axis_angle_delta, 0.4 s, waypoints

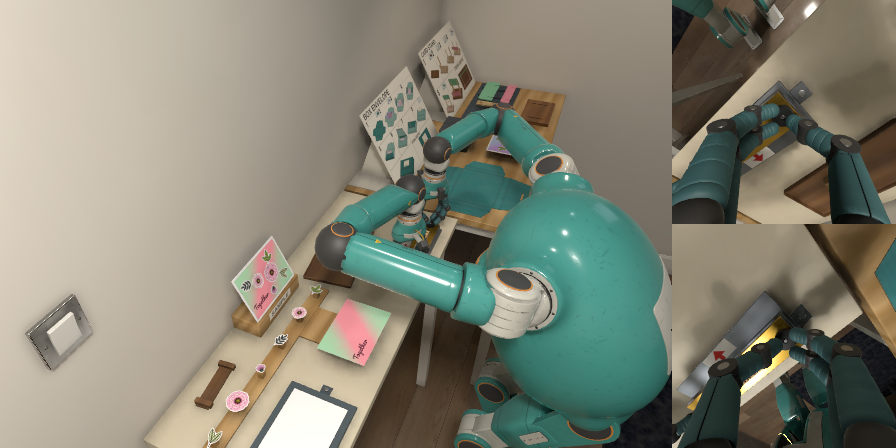R 379 -210 50, -1 -2 -100, -61 -79 2, 6, tips 0 -10 144, 12 14 147, -12 13 146. L 368 -15 50, -2 -4 -100, 66 75 -4, 7, tips 0 11 144, 12 -13 147, -12 -13 146. Base. Camera 23 935 976, 40 -67 -62, -87 -49 -3

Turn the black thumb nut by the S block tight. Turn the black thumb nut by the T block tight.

right position: 0.0 0.1 -0.7; rotation: 0.00 0.00 -1.00 7.2; gripper: 0.0; thumb: 0.0 0.3 -0.1; index: 0.0 -0.5 -0.2; middle: 0.0 -0.3 -0.1
left position: 0.0 0.0 -0.7; rotation: -0.01 0.00 -1.00 7.2; gripper: 0.1; thumb: 0.0 -0.6 -0.3; index: 0.0 0.8 -0.3; middle: 0.0 0.7 -0.3
base: 0.0 0.0 0.0
